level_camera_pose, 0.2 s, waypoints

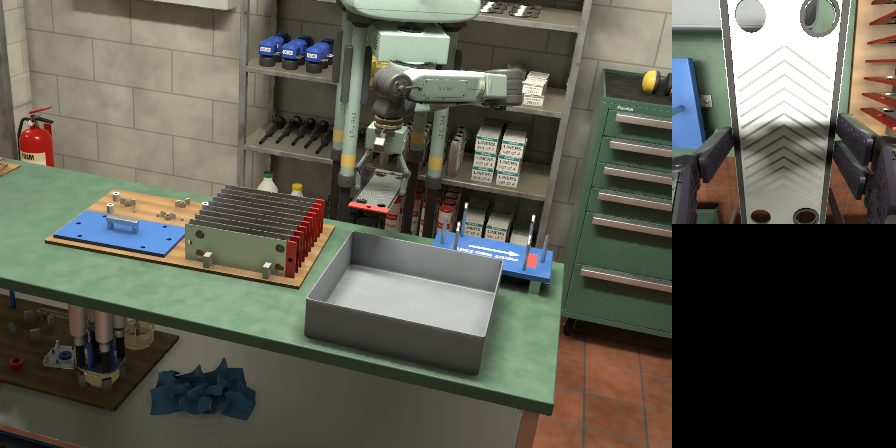R 159 699 1755, 0 100 0, -96 0 28, 89. Base. Camera 870, 3 42 91, 100 -7 0
R540675689500600500404500528089 B500500500

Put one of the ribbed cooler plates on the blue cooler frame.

R563674682500600499404500474080
